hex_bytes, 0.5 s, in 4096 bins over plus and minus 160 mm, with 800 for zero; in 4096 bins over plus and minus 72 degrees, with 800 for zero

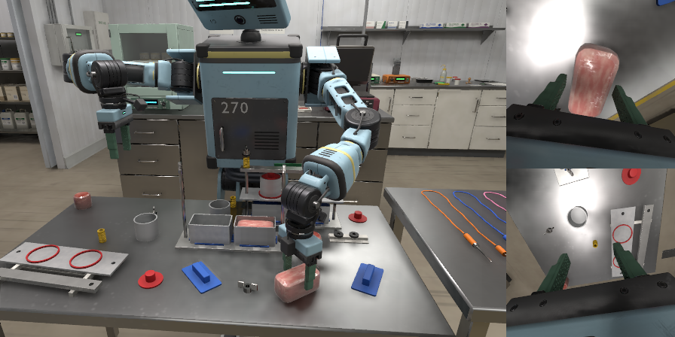R -374 279 895, 0 100 0, -7 0 -100, 69. L 110 537 679, 1 100 0, 51 0 -86, 74. Base. Camera 587, 0 35 94, 100 0 0

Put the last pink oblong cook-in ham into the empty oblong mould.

8008008008008008005E480280180480080080062F800800800
